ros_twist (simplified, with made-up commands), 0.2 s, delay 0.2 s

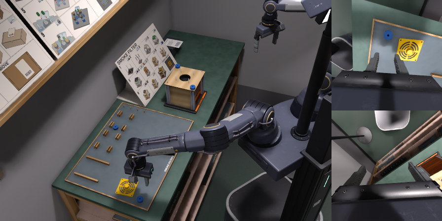R 361 -104 328, 0 0 -100, 0 100 0, 110. L 159 734 86, 1 0 -100, 73 69 0, 39. Base. Camera -674 1019 1345, 64 -33 -70, -52 -85 -7

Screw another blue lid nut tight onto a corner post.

right_twist: {linear: {x: 0.000, y: 0.000, z: 0.000}, angular: {x: 0.00, y: 0.00, z: 0.00}}
right_gripper: {position: 0.110}
left_twist: {linear: {x: -0.016, y: 0.019, z: -0.062}, angular: {x: 0.01, y: 0.02, z: 0.05}}
left_gripper: {position: 0.039}
cmd_vel: {linear: {x: 0.000, y: 0.000}, angular: {z: 0.00}}
